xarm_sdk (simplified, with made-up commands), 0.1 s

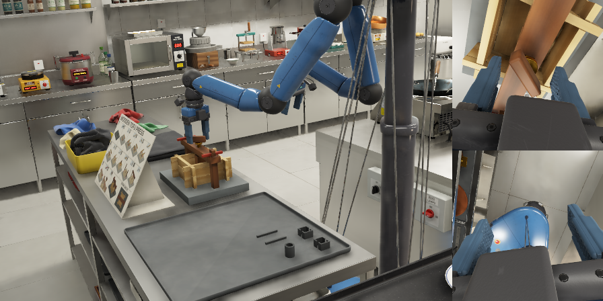R 325 -302 200, 24 -8 -97, -32 -95 0, 94. L 594 120 189, 0 0 -100, 57 82 0, 63. Base. Camera -110 1787 719, 32 -90 -31, -95 -31 -7
right.set_servo_cartesian([324.6, -301.6, 200.2, -179.9, -14.8, -18.7])
right.set_gripper_position(850)
left.set_servo_cartesian([593.7, 120.3, 188.7, -179.9, 0.0, 145.5])
left.set_gripper_position(568)
base.move(0.0, 0.0, 0.0)

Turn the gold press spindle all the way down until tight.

right.set_servo_cartesian([324.4, -301.7, 200.2, -179.9, -14.8, -18.7])
left.set_servo_cartesian([593.9, 120.2, 188.1, -179.9, 0.0, 156.1])
left.set_gripper_position(207)
